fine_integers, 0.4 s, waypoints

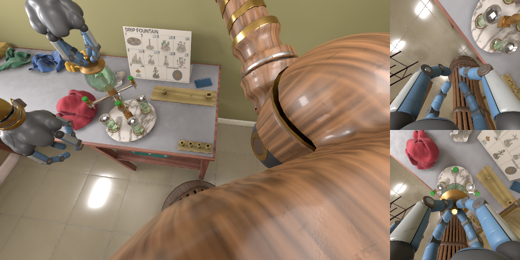R 692 27 1275, 10 1 -99, -66 -75 -8, 20, tips 0 -20 178, 18 0 178, 0 20 178, -21 0 178. L 500 240 1118, 0 0 -100, 79 -61 0, 36, tips 0 27 179, 27 0 178, 0 -28 179, -27 0 179. Base. Camera 91 -33 1610, 39 -26 -89, -55 -83 0
69202,2713,127453,-28911,10939,-1399,2030,0,-2015,17790,1801,-24,17833,-16,1974,17809,-2149,-34,17791,49952,23988,111817,28191,13849,60,3550,0,2741,17861,2704,38,17844,-4,-2769,17881,-2735,18,17879,0,0,0

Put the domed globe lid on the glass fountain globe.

69196,2702,127737,-28907,10936,-1405,3541,0,-2761,17827,2810,-23,17875,-16,2772,17831,-2767,-34,17885,49927,23991,111832,28188,13847,59,3503,0,2666,17848,2634,-55,17821,-15,-2835,17847,-2796,33,17839,-13,-25,0
